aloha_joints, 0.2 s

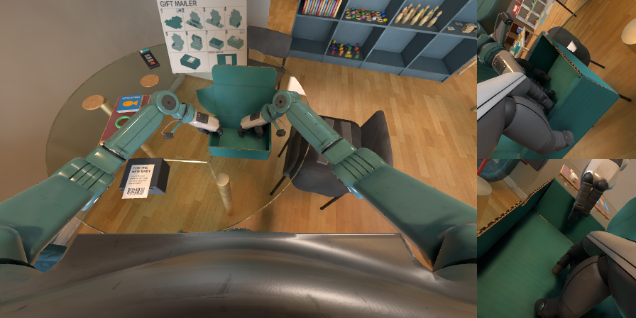R joints 51 13 -44 66 64 -68 -51, 541 -45 17, 1 0 -100, 20 98 0, 28, tips 15 16 124, 16 74 125, 6 43 73. L joints 47 26 -43 81 73 -66 -72, 534 98 47, 27 -8 -96, 9 99 -6, 10, tips 15 -29 124, 15 -65 125, 6 -42 67. Torso joints 278. Base. Head 0 62. Camera 140 0 564, 47 0 -88, 0 -100 0
[0.824, 0.449, -0.756, 1.421, 1.282, -1.148, -1.248, 0.10, 0.015, -0.029, 0.124, 0.015, -0.065, 0.125, 0.006, -0.042, 0.067, 0.891, 0.218, -0.772, 1.156, 1.112, -1.178, -0.895, 0.29, 0.015, 0.016, 0.124, 0.016, 0.074, 0.125, 0.006, 0.043, 0.073, 0.278, 0.000, 0.000, 0.000, -0.001, 1.080]

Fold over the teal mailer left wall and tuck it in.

[0.850, 0.438, -0.786, 1.420, 1.235, -1.173, -1.204, 0.10, 0.015, -0.031, 0.124, 0.015, -0.063, 0.125, 0.006, -0.044, 0.078, 0.880, 0.212, -0.772, 1.120, 1.118, -1.159, -0.928, 0.28, 0.015, 0.018, 0.124, 0.015, 0.076, 0.125, 0.006, 0.043, 0.074, 0.277, 0.000, 0.000, 0.000, -0.001, 1.079]
